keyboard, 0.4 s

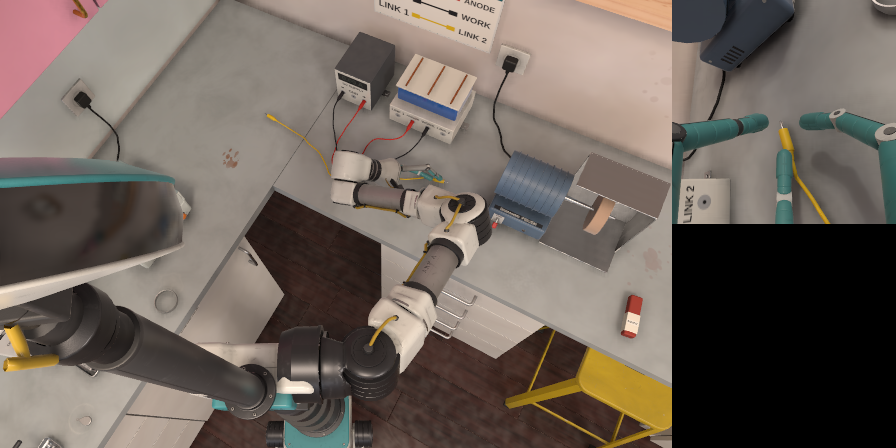R 170 1340 675, 81 57 9, -57 82 -7, 33, tips 0 -23 199, 20 11 199, -19 12 199. Base. Camera 2282, -8 92 38, 100 8 0

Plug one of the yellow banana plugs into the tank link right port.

> d2 f4 w4 e5 x8 thumb 0 4 0 index -4 -2 0 middle 5 -3 0
